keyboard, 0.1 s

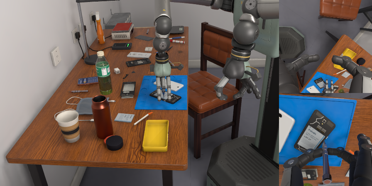R 56 703 1251, -1 100 0, -1 0 -100, 5, tips 0 -13 129, 23 81 144, 0 10 131, -23 81 144. L 266 552 884, -17 98 -8, -91 -18 -37, 26, tips 0 23 129, 23 -102 129, 0 -21 131, -23 -102 129. Base. Camera 770, -4 49 87, 100 8 0

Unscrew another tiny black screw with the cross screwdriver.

R> a1 e13 x5
